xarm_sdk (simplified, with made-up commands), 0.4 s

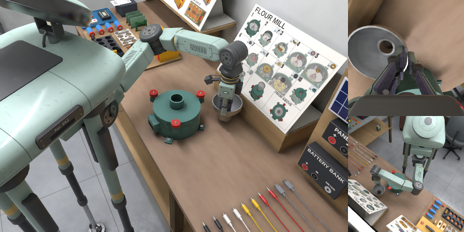R 523 -348 900, 0 -1 -100, -98 -21 0, 7. Base. Camera -224 -598 1651, 59 38 -71, 53 -85 0
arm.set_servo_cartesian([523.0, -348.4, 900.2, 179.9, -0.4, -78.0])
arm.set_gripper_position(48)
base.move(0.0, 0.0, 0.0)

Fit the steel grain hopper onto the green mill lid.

arm.set_servo_cartesian([504.0, -331.1, 960.2, 180.1, -0.4, -78.0])
arm.set_gripper_position(1)
